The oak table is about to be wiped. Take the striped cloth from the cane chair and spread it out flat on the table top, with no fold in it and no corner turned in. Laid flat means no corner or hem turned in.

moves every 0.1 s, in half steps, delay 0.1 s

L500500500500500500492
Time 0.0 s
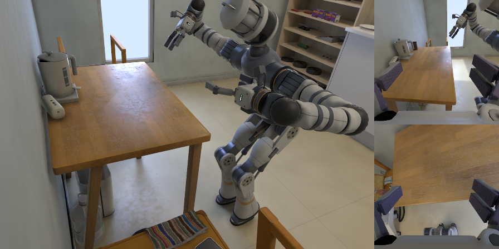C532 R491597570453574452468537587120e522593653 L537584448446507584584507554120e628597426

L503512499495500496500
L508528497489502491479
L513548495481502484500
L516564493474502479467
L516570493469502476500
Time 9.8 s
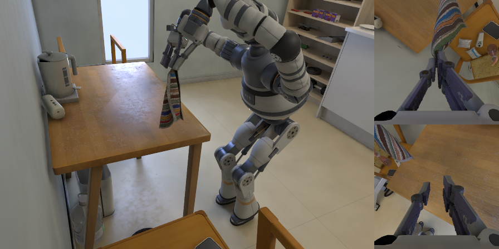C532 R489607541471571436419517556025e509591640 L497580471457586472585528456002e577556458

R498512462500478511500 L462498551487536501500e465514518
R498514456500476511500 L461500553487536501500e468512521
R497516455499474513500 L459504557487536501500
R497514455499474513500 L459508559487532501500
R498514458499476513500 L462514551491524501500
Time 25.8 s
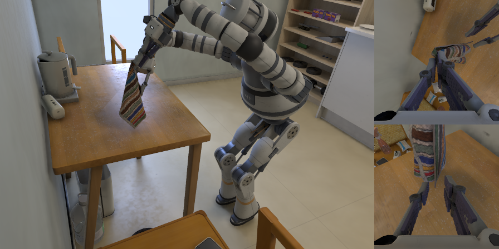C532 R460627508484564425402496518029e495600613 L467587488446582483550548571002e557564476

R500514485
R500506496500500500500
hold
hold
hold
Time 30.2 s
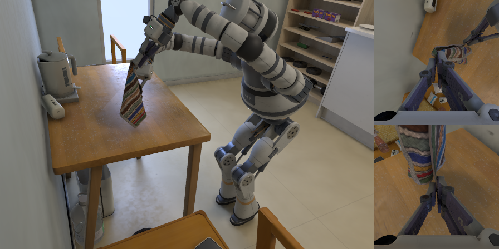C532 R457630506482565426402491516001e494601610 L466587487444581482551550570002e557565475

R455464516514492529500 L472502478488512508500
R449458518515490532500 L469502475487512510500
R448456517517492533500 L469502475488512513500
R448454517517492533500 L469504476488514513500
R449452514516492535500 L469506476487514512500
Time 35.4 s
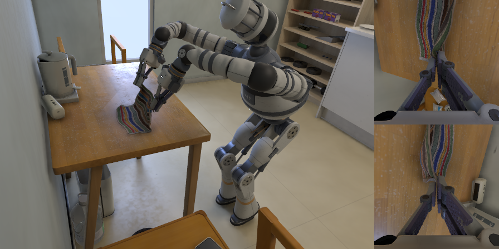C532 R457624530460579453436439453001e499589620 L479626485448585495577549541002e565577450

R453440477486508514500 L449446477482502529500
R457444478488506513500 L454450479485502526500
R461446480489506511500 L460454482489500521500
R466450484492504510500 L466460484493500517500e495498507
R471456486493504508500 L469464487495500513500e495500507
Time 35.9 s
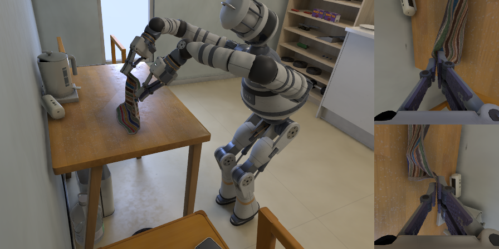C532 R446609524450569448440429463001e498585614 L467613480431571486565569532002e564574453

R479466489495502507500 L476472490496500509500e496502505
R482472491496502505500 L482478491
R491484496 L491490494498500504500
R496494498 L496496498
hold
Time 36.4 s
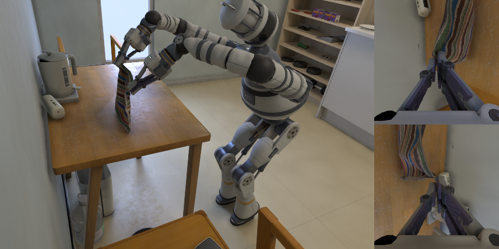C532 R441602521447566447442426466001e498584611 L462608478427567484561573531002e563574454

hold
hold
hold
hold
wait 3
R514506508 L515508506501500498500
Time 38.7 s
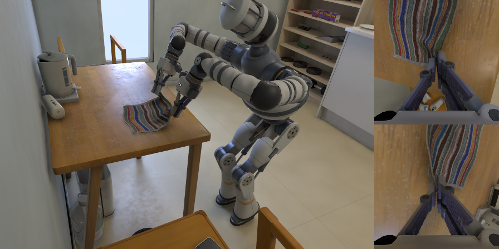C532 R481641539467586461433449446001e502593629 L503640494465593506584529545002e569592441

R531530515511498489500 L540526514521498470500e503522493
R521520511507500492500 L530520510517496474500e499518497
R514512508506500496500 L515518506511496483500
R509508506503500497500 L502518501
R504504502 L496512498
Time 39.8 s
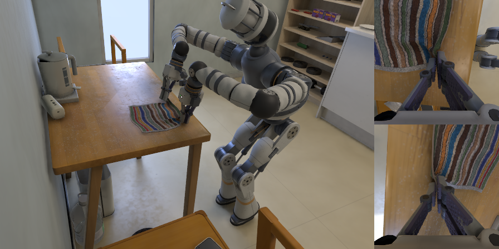C532 R487648542473590467430458442001e502594629 L510647497485597519586503550002e568596440

R507498503 L501494498500500500540
R514498512 L501494498500500500540
R521498522 L502492496500500500534
R526494532 L502486496
R523486538501500498507 L500480496
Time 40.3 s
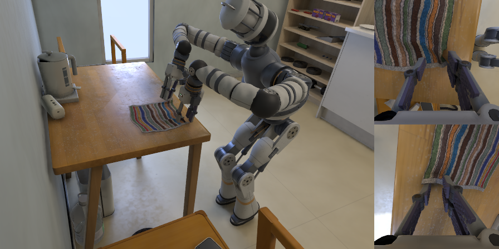C532 R491647546473590467430458442022e504594633 L510645496485597519586504550046e569595440

R512460546 L500478494
R498434553503500499507 L500476494
R490418556 L500478494
R485414559500500500506 L499480493
R484418556 L500488496
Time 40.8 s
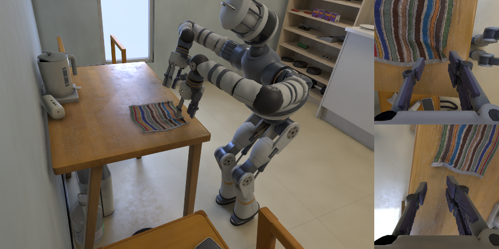C532 R492633559473590467430458442040e513592645 L511639495485597519586504550046e570592440

R485422552
R490440539503500499503
R493456527
R495478513
R498492506
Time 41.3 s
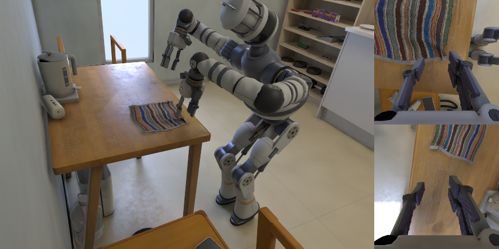C532 R489617569473590467430458442046e518591649 L511638494485597519586504550046e570592440

hold
R500500500
hold
L497502501505500498489
L494508504513500495500
L493516506523498492470e500532494
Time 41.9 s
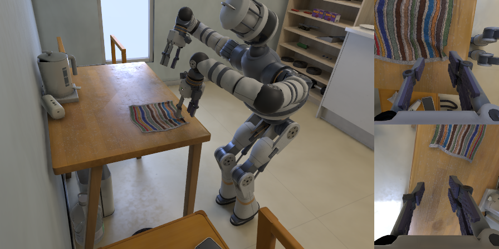C532 R489616570473591467430458442046e518591649 L510638494486597522586501550046e570593440

L491522507530498491500e501544492
L491526507530498491463
L493530506523498492500
L496532505515498495500
L499530502
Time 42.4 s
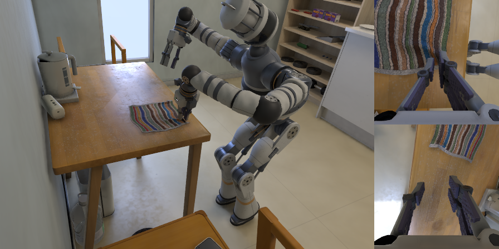C532 R489616570473591467430458442046e518591649 L508645496493590542585484550008e570602438

L502522496
L505510487500500500500
L506506481
L507506477
L507506477
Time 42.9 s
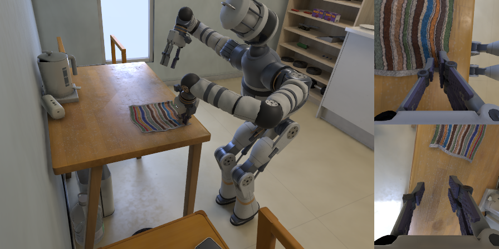C532 R489616570473591467430458442046e518591649 L509648494493589544585482550008e573603436

L506506479e512508492
L507506483
L504506491
hold
hold
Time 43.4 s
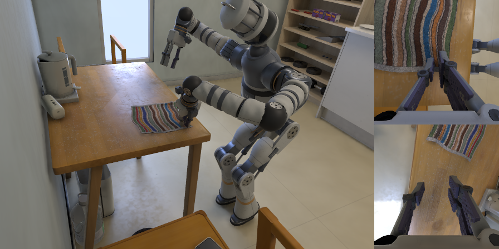C532 R489616570473591467430458442046e518591649 L510648490493589544585482550008e574604435

L502486496
L505464493497500501509
L513440490496494505500
L525430486494488510526e530468484
L538430481489482515500
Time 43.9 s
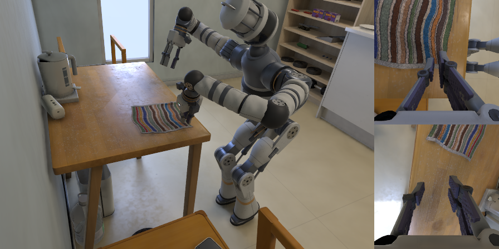C532 R489616570473591467430458442046e518591649 L512639489490590542584485553009e578599433

L546438478486478518537
L542450481487478516500
L534462486490484513500e558440491
L526468489492488510500e568400504
L527468487492486510509e577380518
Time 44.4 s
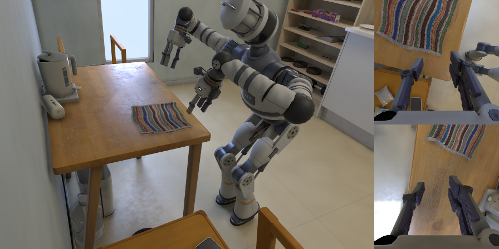C532 R489617569473591467430459442046e518591649 L522626484470591529574503567051e595584430

L528468483494486510500e576398527
L523472481496490509500e563434521
L512482487
L504494495498498499500
hold
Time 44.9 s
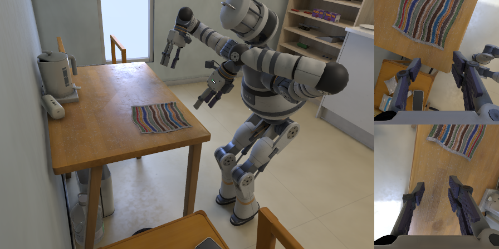C532 R489616569473591467430458442046e518591649 L527620481462589523568511572060e607569433

hold
hold
hold
hold
hold
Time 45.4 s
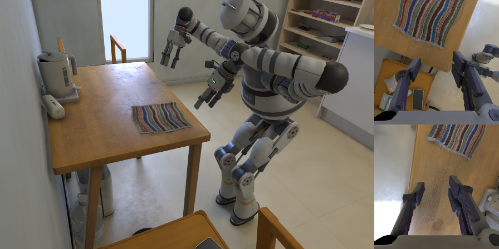C532 R489616570473591467430458442046e518591649 L527620481462590522568511573060e607569433

hold
hold
hold
hold
hold
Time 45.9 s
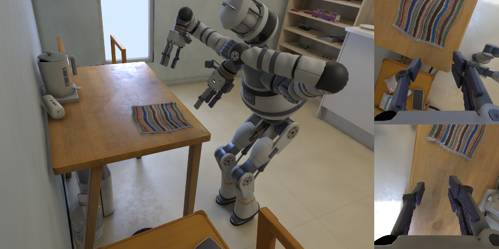C532 R489616569473591467430458442046e518591649 L527620481462590522568511573060e607569433

done
